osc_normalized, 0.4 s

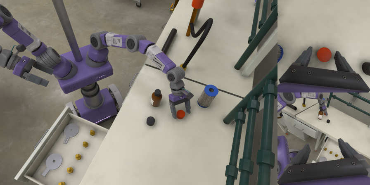R 356 -189 1294, 49 66 -57, 87 -31 38, 94. L 721 345 1057, 60 -8 -80, -13 -99 0, 75. Camera 990 -91 1983, -45 27 -85, 49 87 2

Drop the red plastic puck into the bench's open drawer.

[0.000, 0.000, 0.000, 0.000, 0.000, 0.000, -1.00, 0.011, -0.005, -0.019, 0.000, 0.000, 0.000, 0.26]
